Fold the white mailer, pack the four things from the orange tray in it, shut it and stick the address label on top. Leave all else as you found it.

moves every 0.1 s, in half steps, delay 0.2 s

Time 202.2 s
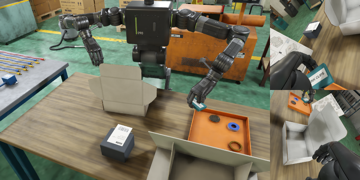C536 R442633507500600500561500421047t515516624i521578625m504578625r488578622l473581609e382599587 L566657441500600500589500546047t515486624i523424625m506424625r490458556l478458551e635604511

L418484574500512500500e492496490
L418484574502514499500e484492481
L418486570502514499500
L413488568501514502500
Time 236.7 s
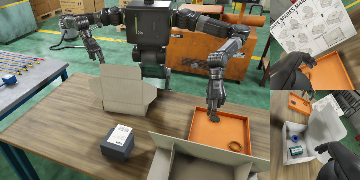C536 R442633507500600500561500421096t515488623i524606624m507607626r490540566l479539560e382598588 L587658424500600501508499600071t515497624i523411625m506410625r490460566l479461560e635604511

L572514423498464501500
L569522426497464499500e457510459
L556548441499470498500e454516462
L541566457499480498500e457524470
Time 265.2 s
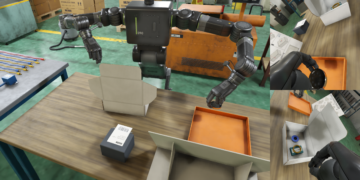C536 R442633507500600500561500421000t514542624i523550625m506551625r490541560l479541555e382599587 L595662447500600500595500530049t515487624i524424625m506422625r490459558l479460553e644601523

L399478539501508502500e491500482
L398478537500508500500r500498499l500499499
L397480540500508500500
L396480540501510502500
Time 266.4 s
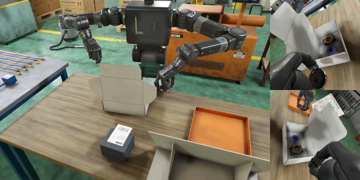C536 R442633507500600500561500421000t514542624i523550625m506551625r490541560l479541555e382599587 L530654470500600500599500513049t515487624i524424625m506422625r490457556l478458550e623606499

L398516531499508503500
L400522530501508502500e412518460
L408532529500508500500e416520469
L429552522498506501500e432530482
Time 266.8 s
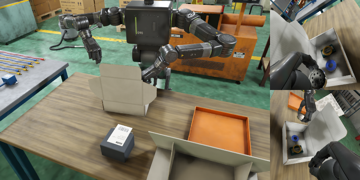C536 R442633507500600500561500421000t514542624i523550625m506551625r490541560l479541555e382599587 L505659476500600501600500506049t515487624i524424625m506422625r490457556l478458550e605610489

L453572517498504501500e453540495
L480586508e474546506
L495586504e487544512
L503570501e496534510
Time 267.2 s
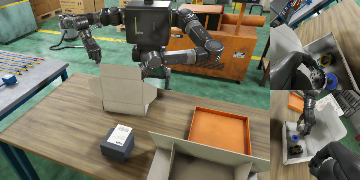C536 R441633507500600500561500421000t514542624i523550625m506551625r490541560l479541555e382598588 L493671479501600500600499503049t515487624i524424625m506422625r490457556l478458550e594618487

L504548500
L503530501
L502518499
L502508499
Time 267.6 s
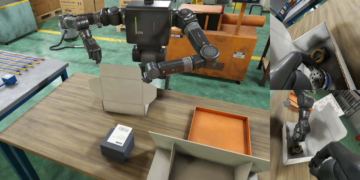C536 R442633507500600500561500421000t514542624i523550625m506551625r490541560l479541555e382598588 L493684480501600500600499503049t515487624i524424625m506422625r490457556l478458550e593623488

L503504501
hold
hold
L503498501
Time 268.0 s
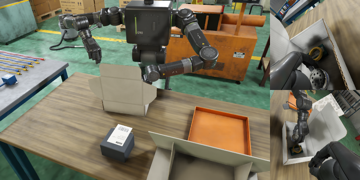C536 R442633507500600500561500421000t514542624i523550625m506551625r490541560l479541555e382598588 L493687479500600500600500503049t515487624i524424625m506422625r490457556l478458550e593624489

hold
Lt500485498i499508499m500507499
Lt500494500i500503500m500503500
Lt500501500i500499500m500499500
Lt500501500i500499500
Lt500501500i500498500m500498500
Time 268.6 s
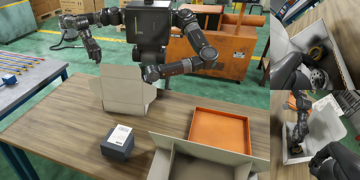C536 R442633507500600500561500421000t514542624i523550625m506551625r490541560l479541555e382598588 L493687479500600500600500503051t515488625i524423626m506421626r490457556l478458550e593624489

Lt500502500i500498500m500498500
Lt500505500i500494500m500495500r500500501l500500501
Lt500509500i500488500m500490500r500502504l500502504
Lt500507500r500503505l501503504
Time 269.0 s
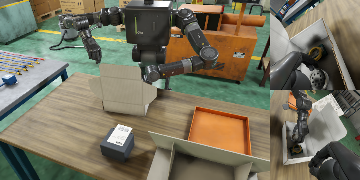C536 R442633507500600500561500421000t514542624i523550625m506551625r490541560l479541555e382598588 L493687479500600500600500503057t515491625i524420626m506418625r490457556l478458551e593624489

Lt500503500r500502506l501501503
Ll500500502
L503496501l500500502
L503488501r500500502
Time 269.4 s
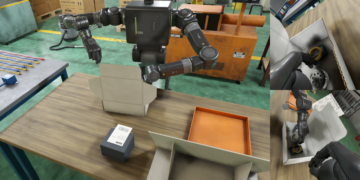C536 R442633507500600500561500421000t514542624i523550625m506551625r490541560l479541555e382598588 L493687479500600500600500503072t515497625i524409626m507410625r490460562l478460555e593624489

L502452499r500500502l500500502
R504496498500502500500 L500412500r500500502
R521486487496514500500 L502390499r500500502l501500502
R539474473493528499500 L507392501
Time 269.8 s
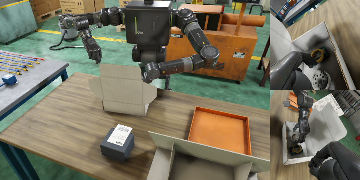C536 R442633507500600500560500420000t514542624i523550625m506551625r490541560l479541555e382598587 L493677479500600500600500503072t515497625i524409626m507410625r490460565l478460557e594620487

R549468467493534499500 L537420489492504501500e538452498
R550466464493536499500 L572452475484510502500l500500501
R550468464493536499500 L593474469479512502500
R550468464491536499500 L596476470479512502500
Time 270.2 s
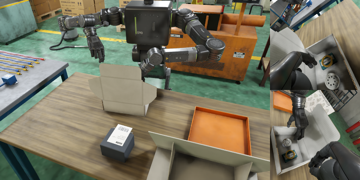C536 R450628500501600495541496409000t514542624i523550625m506551625r490541560l479541555e383600575 L500661477500600493600500499072t515497625i524409626m507410625r490460566l479461559e602611487

R548468465491538499500 L593476469479512502500
R547468468493538499500 L591476469479512502500
R549468467493536499500 L593478469477512503500
R548468465494536500500 L594476470477512503500
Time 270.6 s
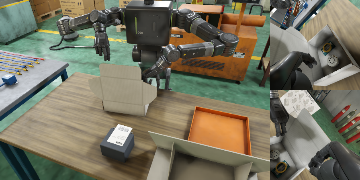C536 R460621492500599490515490402000t514542624i523550625m506551625r490541560l479541555e389600556 L520656470497598478600501491072t515497625i524409626m507410625r490460566l478461559e620607496

R548468465493536499500 L596476470479510502500e570474560
R546468464491536499500 L593476469479510502500
R535460453494532500500e558460429 L591478469477512503500
R523452439496526500500e548442448 L587478471479512502500
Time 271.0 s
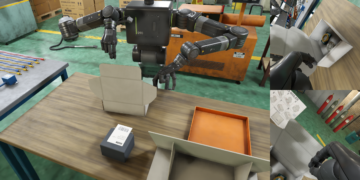C536 R472614483497599484486484402000t514542624i523550625m506551625r490541560l479541555e401596536 L542650462492592461598501481072t515497625i524409626m507410625r490460566l478461559e635602509

R503456428496514500500e532450472 L557484481486508502500
R486472424e516476487 L521494494
R478496436e507496495
R481526454500500500500
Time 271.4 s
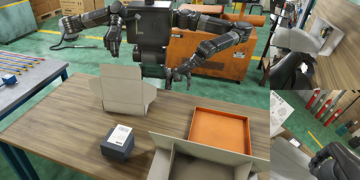C536 R473606470496598483477482404000t515542624i523550625m506551625r490541560l479541555e409586529 L552648458488588454597501476072t515497625i524409626m507410625r490460566l478461559e641600518

R490530476
R498524494
R499514503
R498510505
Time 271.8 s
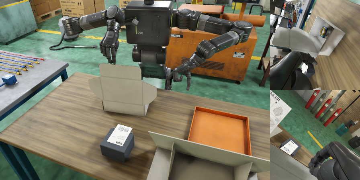C536 R471612463495599483477483404000t515542624i523550625m506551625r490541560l479541555e409589528 L552648458489588454597500476072t515497625i524409626m507410625r490460566l478461559e641600518

R499508509t501505498m500498499r500500501
R499508513t501506498i499495499m500497499
R501510519t501507498
R503510524t501508497i499494498r499500499
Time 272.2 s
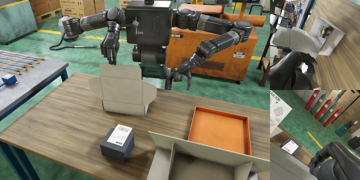C536 R471613464496598482477482404000t515542624i523550625m506551624r490541561l479541555e409590528 L552648458489588454597500476072t515497625i524409626m507410625r490460566l478461559e641600518

R505514533t501509497m499496499l500500499
R506518536t502510496i499495498r500501498
R507524538t502512496i498495498m500496498r500501498l500500498
R504530537t502513495m500496498r500501498
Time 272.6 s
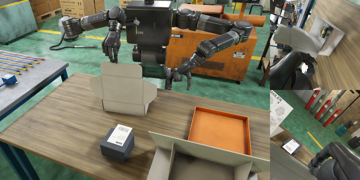C536 R473613470496598482477481405000t514542624i524548625m506550624r490541560l478541554e408590529 L552648458489588454597500476072t515497625i524409626m507410625r490460566l478461559e641600518

R505540535t502514495i498494497m500496498r500501498l500501498
R504548531t502511496i499495498m500497499r500501498
R502554525t501506498i499497499m500499500r500500499
R502552521r500499501l501499502e493522505
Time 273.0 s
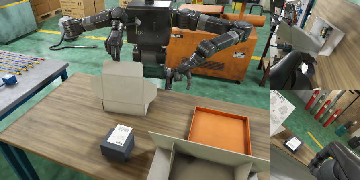C536 R474617478496598482477481405000t514542624i524548625m506550624r490543557l478541552e407593530 L552648459489588454597500476072t515497625i524409626m507410625r490460566l478461559e641600518

R503546523r500499503e495520504
R503542524e495520504
R500542517l500500501e498522505
R498546505t501508498i499498499e496524506
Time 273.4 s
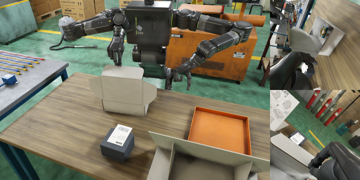C536 R476626482496598482477482404000t514541624i523548625m506550624r490542559l479540554e406597531 L552648458489588454597500476072t515497625i524409626m507410625r490460566l478461559e641600518

R494546496t501509497m500497499
R494542491t502510497i499497499r500500499l500500499
R495526493t502511496i499496498m499496498
R496514500t502512496r500501498l500501498
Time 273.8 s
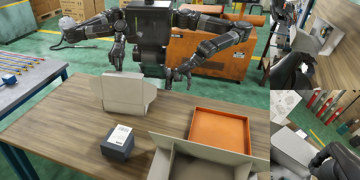C536 R475635482496598483477482404000t514542624i523549625m507550624r490542560l478541554e406601532 L552648458489588454597500476072t515497625i524409626m507410625r490460566l478461559e641600518

Rt502513495i499495498m499495498r500501498
Rt502513495i498495498
Rr500501498l501500499
Rm500495497
Rt502510496i499495498m500496498r499501498l500501499 L496498502
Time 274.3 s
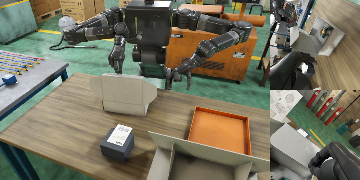C536 R475636481496598483477482404000t514543624i523549625m506550625r490543557l478541552e406602532 L552648458489588454597500476072t515497625i524409626m507410625r490460566l478461559e641600518

Rt501502500i500499500m500499500l500501499 L494498502
Rt500502499m499500500r500499501l500500501
R498500501t500502499i500500499r500499503l501499502
Rr500498504l501498503 L498500501
Rm500499500r500499503
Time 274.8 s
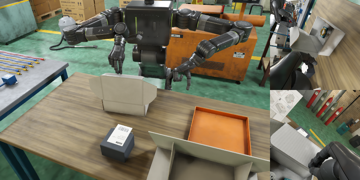C536 R475636481496598483477482404000t514542624i523549625m506550625r490543556l478542551e406602532 L552648458489588454597500476072t515497625i524409626m507410625r490460566l478461559e641600518

Rl500499502
R498488501t501501500i502508503m501502501r500500501 Lt500506500i500494500m500494500
R498462501t500483503i504524505m501520504r500500502l500500502 Lt500508500i500492500m500492500
R500438500t500462501i505542503m501540502r500501503l500500503 L490504485
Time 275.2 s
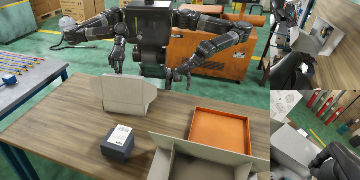C536 R475636481496598483477482404000t514540624i523547625m505550625r490541560l478540554e406602532 L552648458489588454597500476073t515497625i524409626m507409625r490460566l478461559e641600518

R501430502t500457499i503545499m500541500r500501504l500500503 L470518452
R500428506500502500500i498526497m500531496r500500502e505456491 L451530433
R501428513t501486498i497516497m500514497r500500502l501500502e503436497 L445534438
R492442518501494502500t501496500i498511497m500505499r500499501e491436515 L454526461
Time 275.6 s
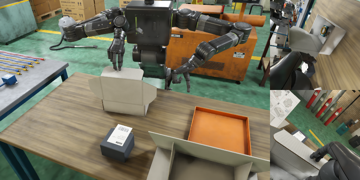C536 R476624482496598483477482404072t514503626i527589629m506591627r490542564l478540558e407594530 L548651452489588454597500476088t515505625i524401626m507402625r490460566l478461559e635603510

R475470523500478506500t501499500i499509497 L474512485
R460492525499468509500m500499500r500499501l500499501
R454502525500464511500m500499500r500499501
R455502523502464510500e450524568
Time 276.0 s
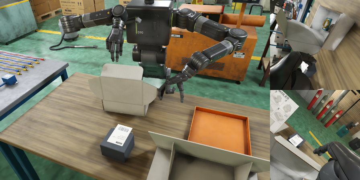C536 R472615485494598483487482403088t515495625i524597627m506599625r490541565l479540559e401587537 L541656444489588455597500476088t515505625i524401626m507402625r490460566l478461559e629605505

R454502521502464510500e454522573
R456502520502464510500 L501498502
R454500521500464511500
R455502523500464511500
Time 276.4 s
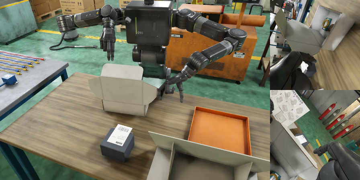C536 R463615489491598481514483402088t515495624i523597627m506598625r490540566l478539560e391591552 L540656444489588454597500476088t515505625i524401626m507402625r490460566l478461559e630606505

R455502523500464511500
R455502523502464510500
R457502522503464512500
R456504518501464513500
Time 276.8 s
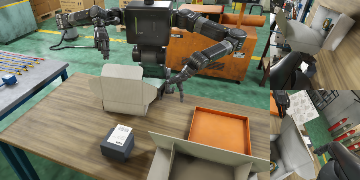C536 R453616493488597479540485410088t515495624i523597627m506598625r490540566l478539560e384593569 L540655444489588454597500476088t515505625i524401626m507402625r490460566l478461559e630606505

R453508517500464511500
R448520510498464512500
R442538502494464511500
R439554493492464512500
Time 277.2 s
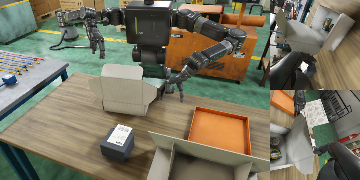C536 R443618496486596476564490424088t515495624i523597627m506598625r490540566l478539560e382594582 L541655444489588454597500476088t515505625i524401626m507402625r490460566l478461559e630606505

R435562488492464512500
R436564485492464512500
R436564485492464512500
R436564487490464513500
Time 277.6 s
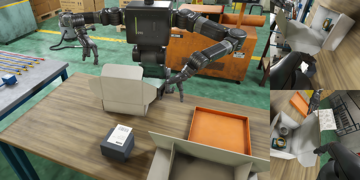C536 R430629494486593467582492443088t515495624i523597627m506598625r490540566l478539560e382596590 L540655444489588454597500476088t515505625i524401626m507402625r490460566l478461559e630606505

R435562488490466513500
R441562477492468512500
R456566455493474509500e502522452
R479560437496482506500e504524436
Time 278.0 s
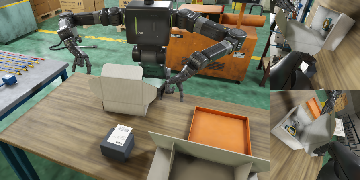C536 R415645489488590457595497469088t515495624i523597627m506598625r490540566l478539560e382599590 L540655444489588454597500476088t515505625i524401626m507402625r490460566l478461559e630606505

R503546432
R516530444499498503500
R513514473
hold
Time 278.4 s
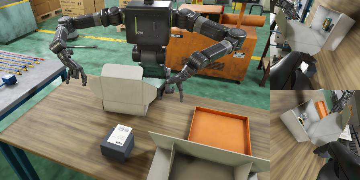C536 R413655477490589455597499477088t515495624i523597627m506598625r490540566l478539560e384605577 L540656444489588454597500476088t515505625i524401626m507402625r490460566l478461559e630606505

R502496504
hold
hold
hold
